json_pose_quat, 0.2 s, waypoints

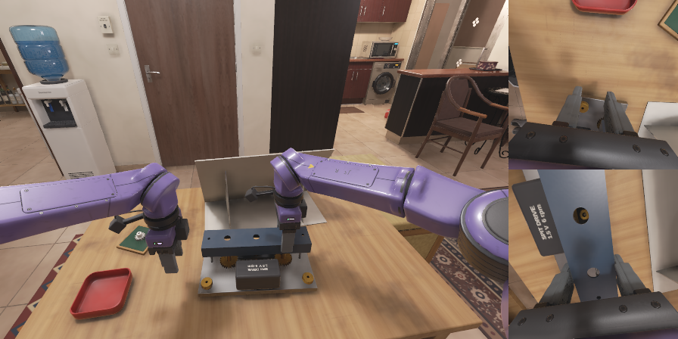R 567 -78 103, 0 0 -100, 100 6 0, 62. L 492 193 106, 0 0 -100, 100 5 0, 37. Base. Camera 126 0 568, 86 0 -50, 0 -100 0
{"right": {"position": [0.567, -0.078, 0.103], "rotation": [0.002, 0.685, 0.728, 0.000], "gripper": 0.062}, "left": {"position": [0.492, 0.193, 0.106], "rotation": [0.000, -0.688, -0.726, 0.001], "gripper": 0.037}, "base": [0.000, 0.000, 0.000]}

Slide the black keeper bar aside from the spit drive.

{"right": {"position": [0.577, -0.098, 0.107], "rotation": [0.000, 0.707, 0.707, 0.004], "gripper": 0.052}, "left": {"position": [0.500, 0.173, 0.106]}}
